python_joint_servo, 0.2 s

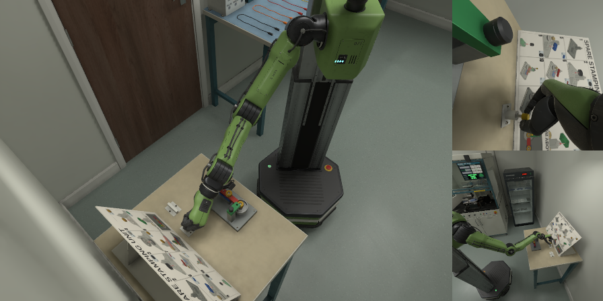R joints 32 31 61 -49 -24, 633 -542 57, 3 -67 -74, 100 5 0, 5, tips 15 31 124, 15 60 126, 6 43 74, -10 40 66. Torso joints 742. Camera 1101 -360 1075, -61 -5 -79, -5 100 -2
arm.servo_j([0.562, 0.541, 1.071, -0.854, -0.411])
arm.gripper.move(0.005)
arm.move_thumb(0.015, 0.031, 0.124)
arm.move_index(0.015, 0.060, 0.126)
arm.move_middle(0.006, 0.043, 0.074)
arm.move_ring(-0.010, 0.040, 0.066)
torso.move(0.742)

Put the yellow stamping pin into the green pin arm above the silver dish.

arm.servo_j([0.564, 0.541, 1.068, -0.851, -0.412])
arm.gripper.move(0.000)
arm.move_thumb(0.015, 0.035, 0.124)
arm.move_index(0.016, 0.054, 0.126)
